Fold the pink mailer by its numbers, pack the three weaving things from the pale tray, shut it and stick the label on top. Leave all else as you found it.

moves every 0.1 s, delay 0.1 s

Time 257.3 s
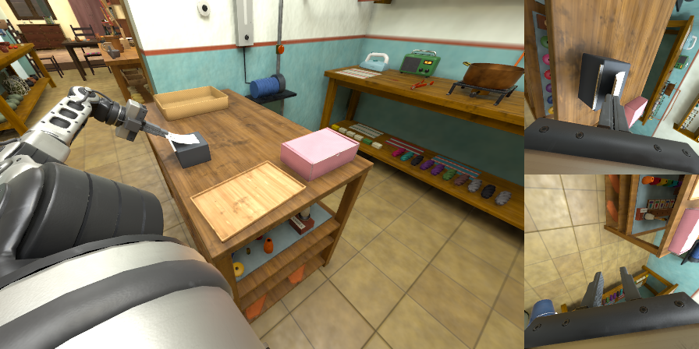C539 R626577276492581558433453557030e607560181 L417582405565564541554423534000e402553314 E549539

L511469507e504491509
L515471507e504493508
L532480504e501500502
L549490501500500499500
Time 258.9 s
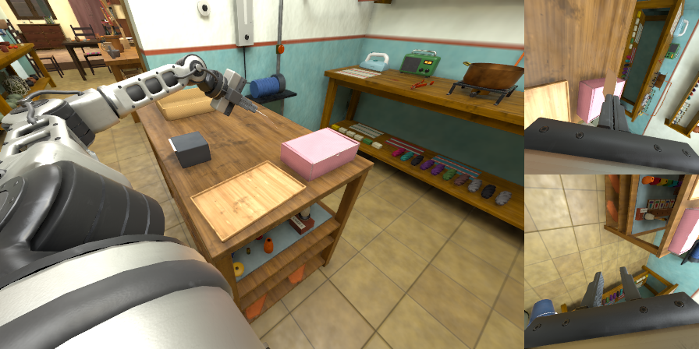C539 R626576276492581558433453557030e607559181 L496562408568559543550419532000e412540329 E549539

L557502499501500498500
L557503499501500498500
L558503499e538481520
L558503499501499499500
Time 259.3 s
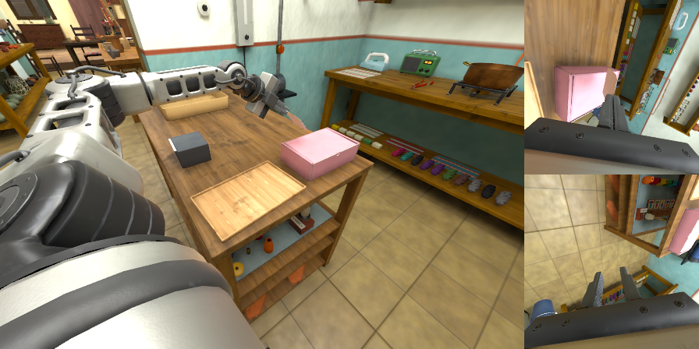C539 R626576276492581558433453557030e607559181 L521564407570557544548418531000e426533339 E549539

L557501500502499498500
L553503499
L533501500
L511500500
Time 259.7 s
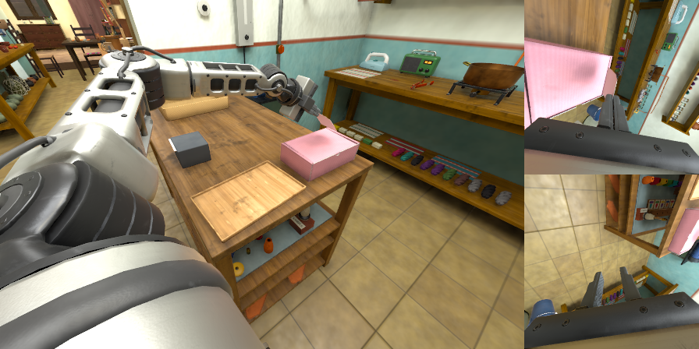C539 R626576276492581558433453557030e607559181 L546565407571555545546416530000e445526346 E549539

hold
hold
hold
hold
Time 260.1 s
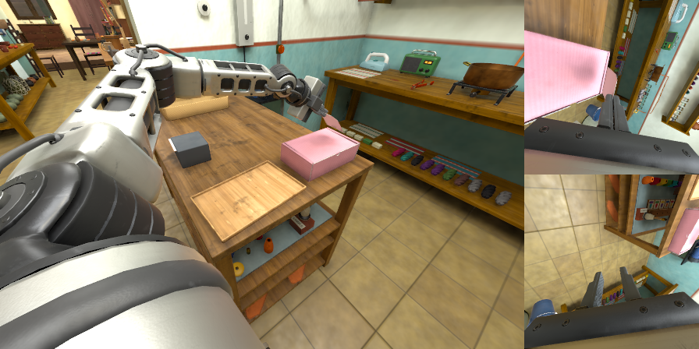C539 R626576276492581558433453557030e607559181 L548565407570555545546416530000e448526347 E549539

L498514500503500497500
L496529499504500494500
L494533497503500494500
L493528495503500495500
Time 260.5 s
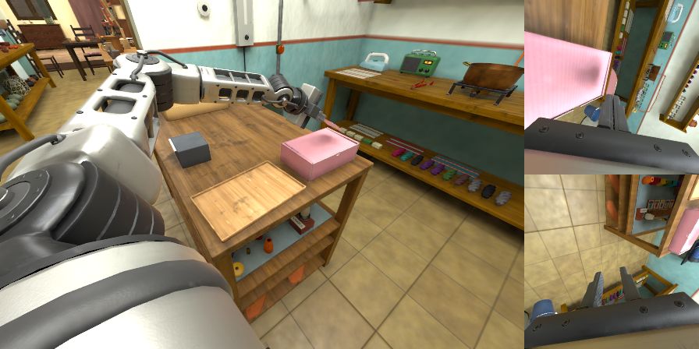C539 R626576276492581558433453557030e607559181 L548571406573550547542413527000e446529347 E549539

L492523494503500496500
L492521494502500497500
L492519495501500498500
L493516496501500498524
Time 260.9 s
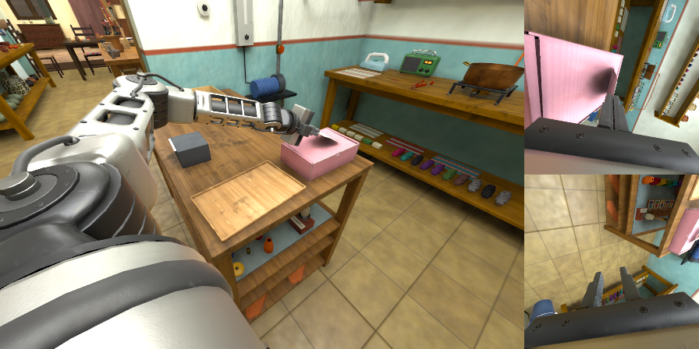C539 R626576276492581558433453557030e607559181 L545581404575544549537410524000e441537346 E549539

L496509497
L498503499
hold
L500501500499500501500
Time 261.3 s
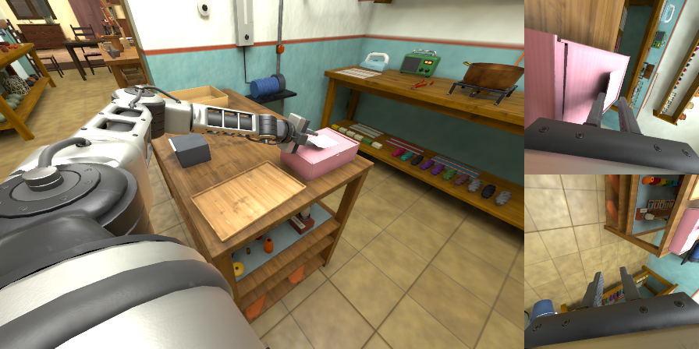C539 R626576276492581558433453557030e607559181 L542586403576542549535409523024e439541345 E549539

L500501500497500506500
Re500500500 L499501500494500511500e510482504
L498501500492500513500
L498503499490500515500
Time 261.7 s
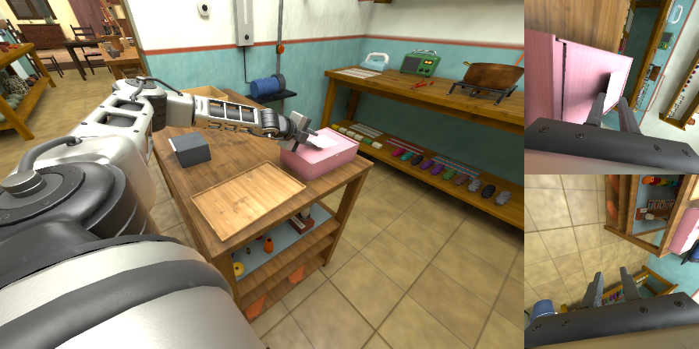C539 R626576276492581558433453557030e607559181 L542586403573550547542413527024e441537346 E549539

L497502498488500519500e519491505
L496501496485500523500
L495500495483500525500
L495497495484500524500
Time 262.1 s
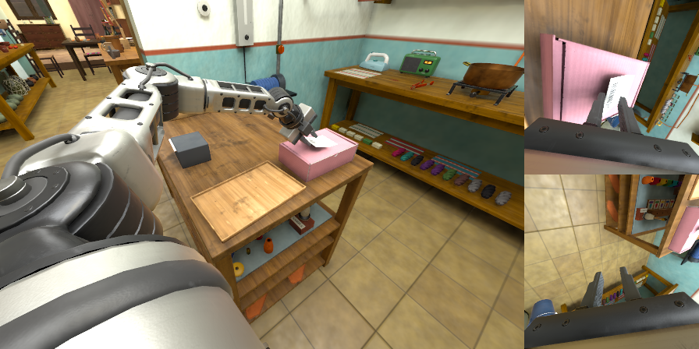C539 R626577276492581558433453557030e607560181 L541588402555576536563434541024e449532348 E549539

L492491493488500518500
L490487493494500510500
L492490496498500504500
hold
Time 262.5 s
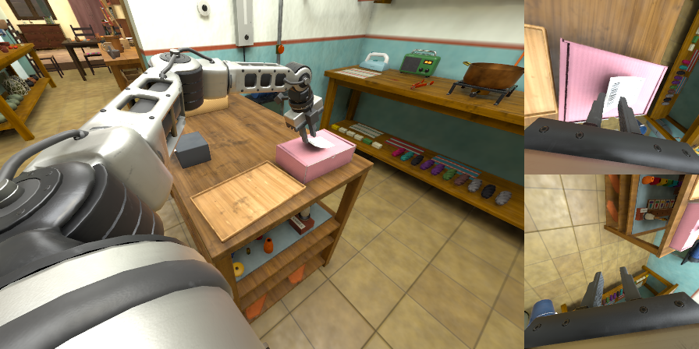C539 R626577276492581558433453557030e607560181 L538584400533592521578461550024e460527348 E549539

hold
hold
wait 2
L500501500
hold
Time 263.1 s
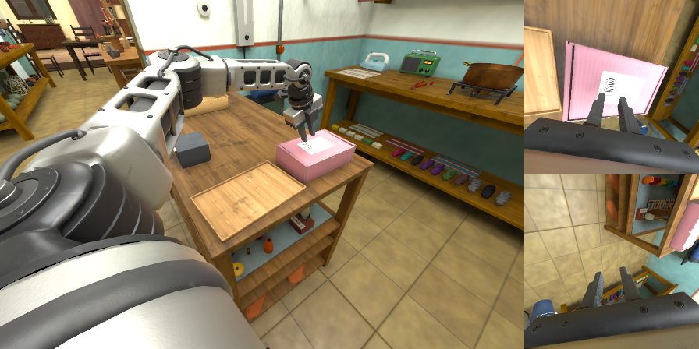C539 R626577276492581558433453557030e607560181 L537583399532593520578462550024e460527348 E549539

L500501500
hold
hold
L502501501500500500476
L512508507501500498500
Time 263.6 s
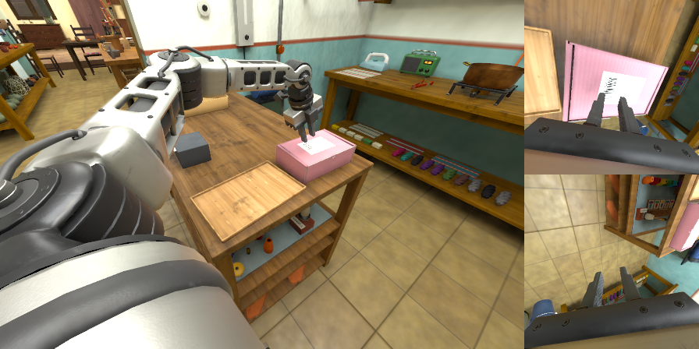C539 R626577276492581558433453557030e607560181 L537584399532593520578462550024e460527348 E549539

L520516512503501496500
L515523509502501497500
L505523503
L500514500
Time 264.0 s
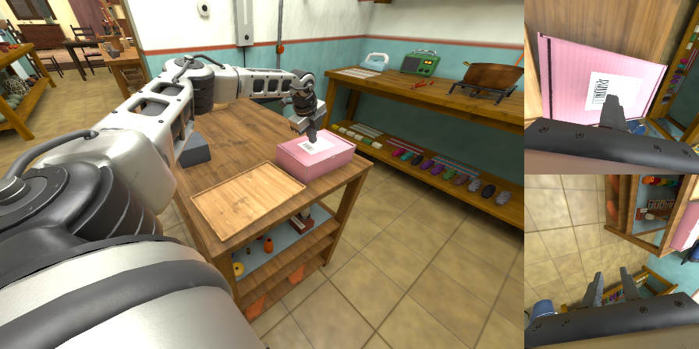C539 R626577276492581558433453557030e607560181 L543590403535591522577458548000e465530349 E549539

L500502499
L500489499
L502479501
L513481508
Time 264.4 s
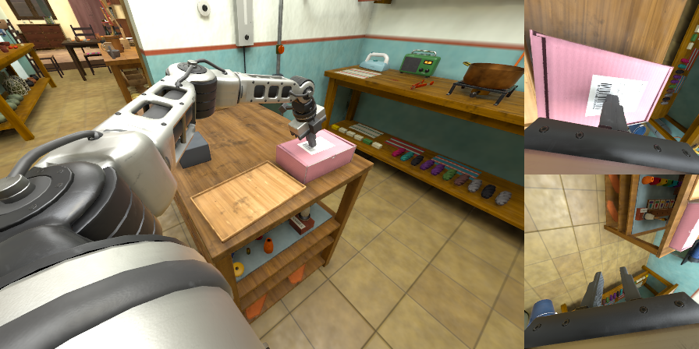C539 R626577276492581558433453557030e607560181 L543591403535591522577458548000e465531349 E549539

L523493515
L523505514500500500500
L517509510
L509514506
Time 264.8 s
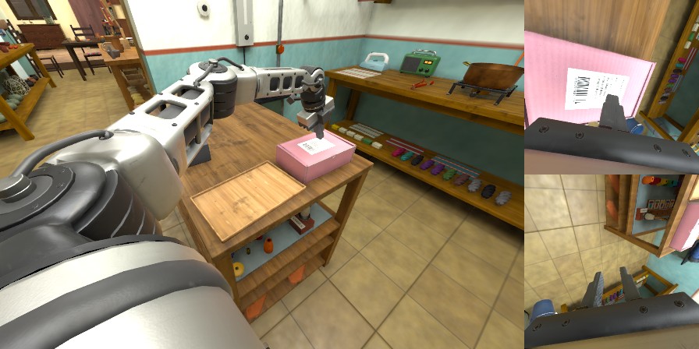C539 R626577276492581558433453557030e607560181 L549587407536591522577458548000e477532348 E549539

L503517502
L500512501
L499502501
L500489500
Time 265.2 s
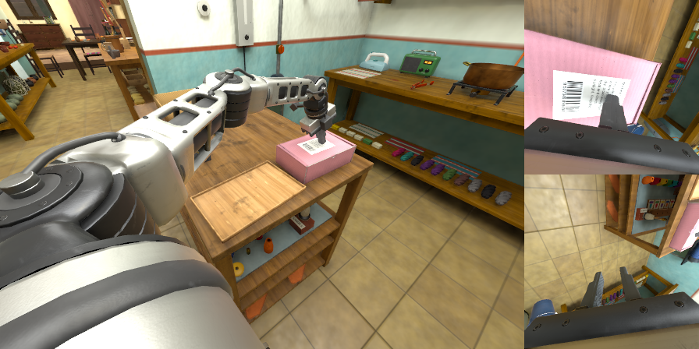C539 R626577276492581558433453557030e607560181 L553593409536591522577458548000e481535347 E549539

L498476499500500500540
L488465493500500500540
L477463486500500500540
L466468479500500500540e448476502
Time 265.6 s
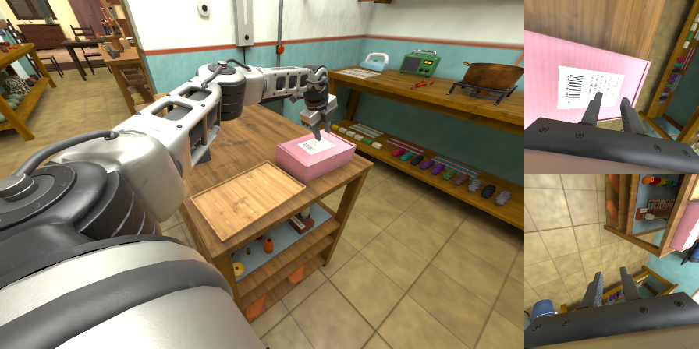C539 R626577276492581558433453557030e607560181 L551584408536591522577458548040e477530348 E549539

L460475475e444483499
L457478473
L457478473
L457479472
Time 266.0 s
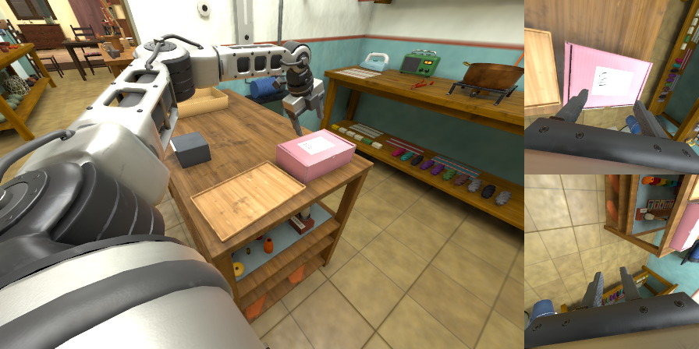C539 R626577276492581558433453557030e607560181 L535572398536590523577457548080e453523347 E549539

L460480474
L474488484
hold
L500500500
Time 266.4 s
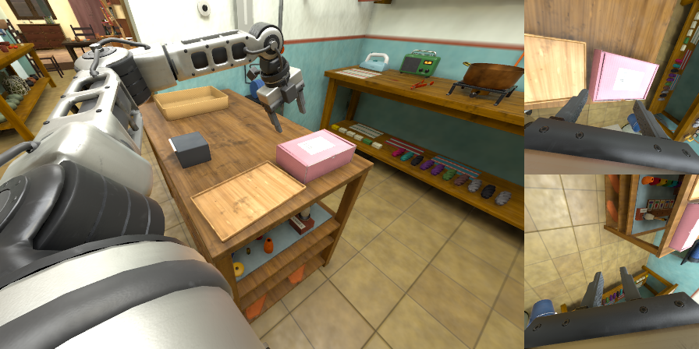C539 R626576276492581558433453557030e607560181 L519564388536590523576457548080e436525343 E549539

hold
hold
hold
hold
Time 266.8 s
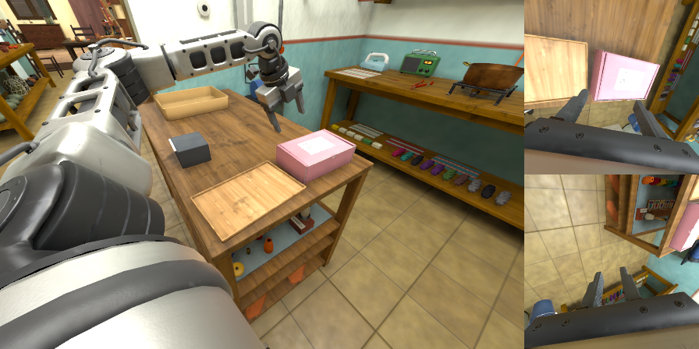C539 R626577276492581558433453557030e607560181 L519564388536591523577458548080e436525343 E549539

hold
hold
hold
hold
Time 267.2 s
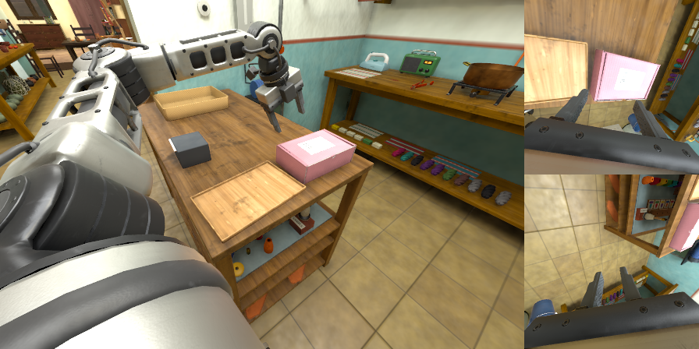C539 R626577276492581558433453557030e607560181 L519564388536591522577458548080e436525343 E549539

hold
hold
hold
hold
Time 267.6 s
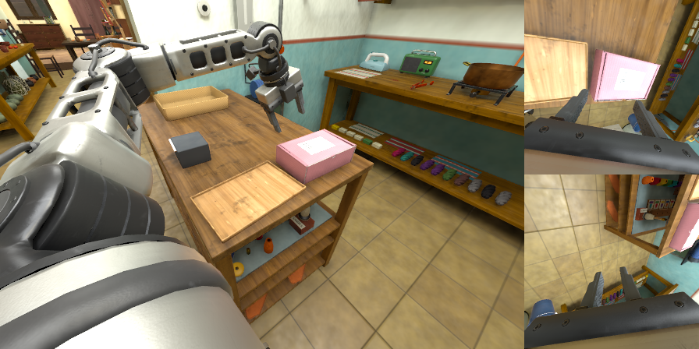C539 R626577276492581558433453557030e607560181 L519564388536591522577458548080e436525343 E549539

done
